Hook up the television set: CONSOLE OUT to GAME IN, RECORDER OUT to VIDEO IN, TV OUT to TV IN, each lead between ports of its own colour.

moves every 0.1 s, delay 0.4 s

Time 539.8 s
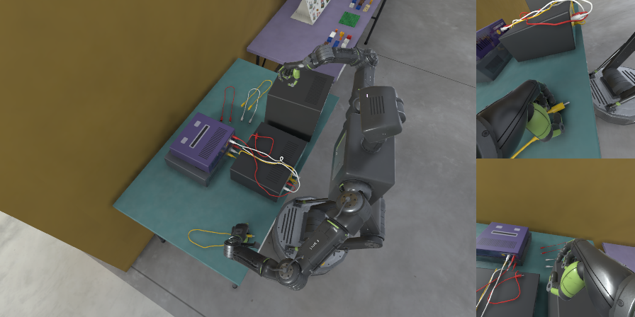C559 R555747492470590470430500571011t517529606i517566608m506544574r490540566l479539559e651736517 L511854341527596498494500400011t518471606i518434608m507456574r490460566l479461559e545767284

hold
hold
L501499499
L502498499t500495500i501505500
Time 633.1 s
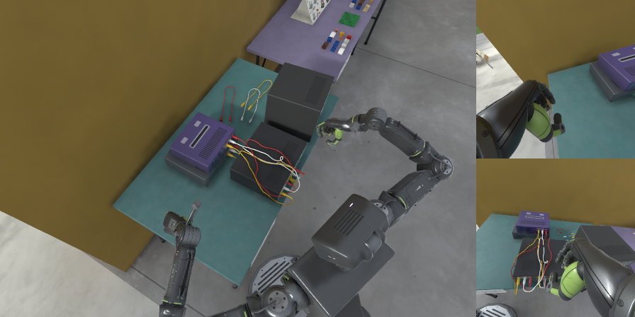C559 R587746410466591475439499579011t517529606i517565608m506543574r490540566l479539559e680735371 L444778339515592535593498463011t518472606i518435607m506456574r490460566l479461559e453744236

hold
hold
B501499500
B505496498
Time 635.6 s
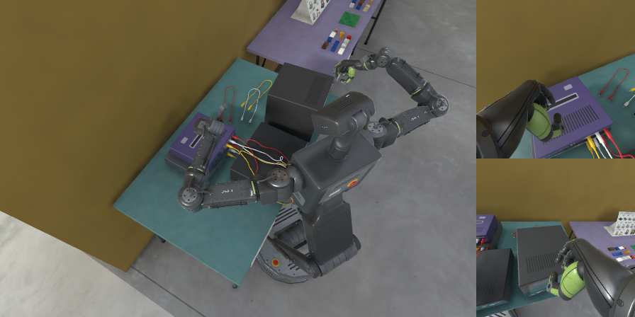C559 R619747500462591480453499588011t517529606i517565608m506543574r490540566l479539559e705735446 L466778453521593532586498448011t518472606i518435607m506456574r490460566l479461559e459744349

B543463486
B539465487
B535469488
B531473490
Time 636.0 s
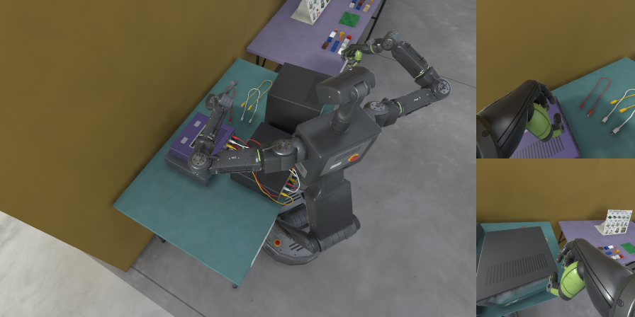C559 R635747530461591482457500590011t517529606i517565608m506543574r490540566l479539559e718735474 L479778492523593530583498444011t518472606i518435607m506456574r490460566l479461559e466744393

B527477491
R498498498 B522481493
B517485494
B513489496
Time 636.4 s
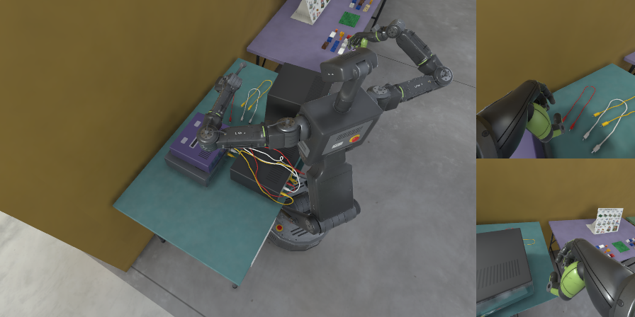C559 R645747548461590483460500592011t517529606i517565608m506543574r490540566l479539559e725735487 L487778516524593530581498441011t518472606i518435607m506456574r490460566l479461559e470744413

B507494498
hold
hold
hold
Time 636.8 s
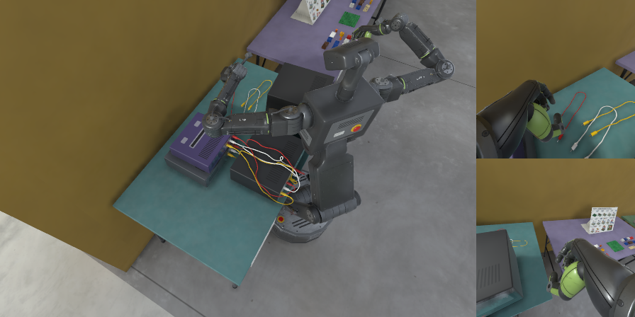C559 R652747561460591484463500593011t517529606i517565608m506543574r490540566l479539559e731735498 L494778532524593529579498439011t518472606i518435607m506456574r490460566l479461559e475744431

hold
hold
hold
hold
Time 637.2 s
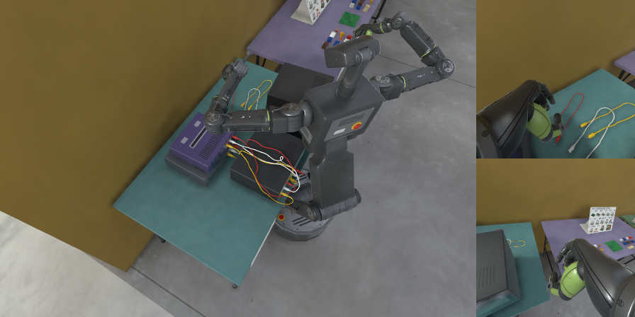C559 R652746561460591485463499593011t517529606i517565608m506543574r490540566l479539559e731735499 L494778533525592529579498439011t518472606i518435607m506456574r490460566l479461559e475744431

hold
hold
L499509507500497500500
L499520517500493500500
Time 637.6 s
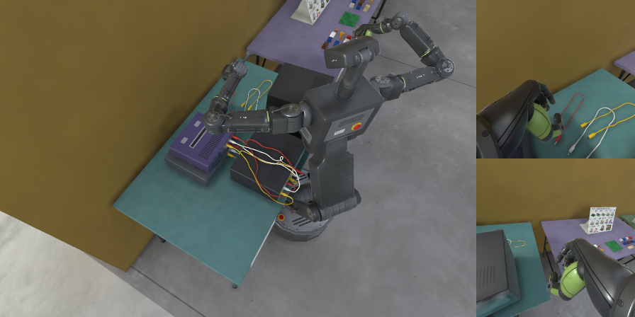C559 R652747562460591485463500593011t517529606i517565608m506543574r490540566l479539559e731735499 L494778534525592529579498439011t518472606i518435607m506456574r490460566l479461559e475744432

L500529526499491500500
L499534531499489500500
L499537532499487500500
L499537533499487500500
